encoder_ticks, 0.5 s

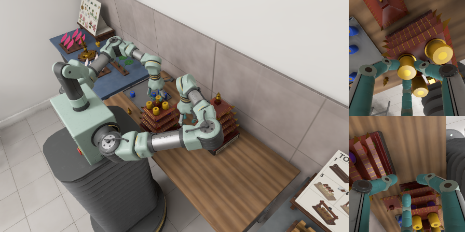R joints 108 45 -96 117 -112 109 81, 428 -199 248, 0 0 -100, -71 70 0, 41, tips 0 -29 146, 25 14 147, -25 14 147. L joints 100 27 -95 110 -115 105 -39, 445 82 207, 0 0 -100, 3 -100 0, 30, tips 0 23 145, 20 -11 145, -20 -11 146. Torso joints 355. Base. Camera -65 -787 1118, 39 56 -73, 78 -63 -6
3271,2556,952,3381,778,3293,2973,41,0,-29,146,25,14,147,-25,14,147,3189,2351,969,3299,744,3242,1607,30,0,23,145,20,-11,145,-20,-11,146,355,0,0,2048

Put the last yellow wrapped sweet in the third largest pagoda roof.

3271,2556,952,3381,778,3293,2973,41,0,-28,146,25,14,147,-25,14,147,3184,2351,966,3300,740,3237,1610,30,0,24,145,22,-12,146,-21,-12,146,355,0,0,2048
